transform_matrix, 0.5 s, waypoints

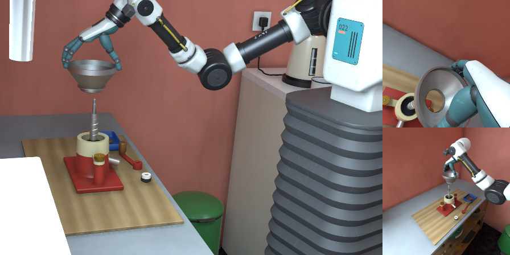R 584 -434 323, 2 3 -100, 90 -43 1, 96, tips 16 -24 117, 21 117 118, 4 118 119, -13 115 117, -28 108 99. Base. Camera 1273 969 714, -56 -76 -33, -82 57 8
matrix: 0.427 0.904 0.018 0.584 0.904 -0.428 0.025 -0.434 0.030 0.005 -1.000 0.323; gripper: 0.096; thumb: 0.016 -0.024 0.117; index: 0.021 0.117 0.118; middle: 0.004 0.118 0.119; ring: -0.013 0.115 0.117; little: -0.028 0.108 0.099
base: 0.000 0.000 0.000

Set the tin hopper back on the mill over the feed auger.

matrix: 0.411 0.912 0.013 0.587 0.911 -0.411 0.029 -0.412 0.032 0.000 -1.000 0.253; thumb: 0.013 -0.011 0.121; index: 0.020 0.103 0.123; middle: 0.005 0.108 0.121; ring: -0.012 0.107 0.120; little: -0.028 0.107 0.100
